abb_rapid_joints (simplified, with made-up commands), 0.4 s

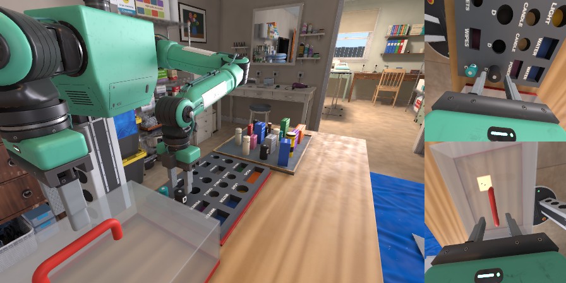R joints 86 97 -87 131 -91 88 -42, 364 -461 409, 0 1 -100, -97 25 0, 46. L joints 80 -9 -102 93 80 -80 -2, 394 -191 277, 0 0 -100, 97 -26 0, 42. Torso joints 665. Camera 627 -613 608, -29 88 -39, 95 31 -1
T_ROB_R: MoveAbsJ [85.7,96.8,-87.1,130.8,-90.5,88.3,-41.7], v10, fine, tool0;
T_ROB_R: g_MoveTo 46.0;
T_ROB_L: MoveAbsJ [80.3,-8.6,-102.2,92.8,79.7,-79.8,-1.7], v10, fine, tool0;
T_ROB_L: g_MoveTo 42.2;
Set_torso [665.0];

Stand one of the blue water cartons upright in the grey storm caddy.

T_ROB_R: MoveAbsJ [85.5,96.8,-87.3,130.8,-90.8,87.9,-41.7], v10, fine, tool0;
T_ROB_L: MoveAbsJ [83.9,1.8,-99.7,97.9,82.3,-81.1,-5.5], v300, fine, tool0;
Set_torso [667.3];
